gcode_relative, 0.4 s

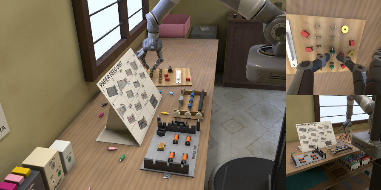R 699 -153 77, 10 3 -99, 95 28 10, 18, tips 0 -22 176, 30 123 159, 0 20 178, -30 124 157. Base. Camera 146 1275 686, 35 -81 -46, -93 -37 -6

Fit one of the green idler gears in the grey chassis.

G91 G1 X0.2 Y0.4 Z-8.8 A0.1 B0.1 C1.5 S26.1
M100 (thumb) 0.0 -4.7 0.1
M100 (middle) 0.0 4.8 0.0
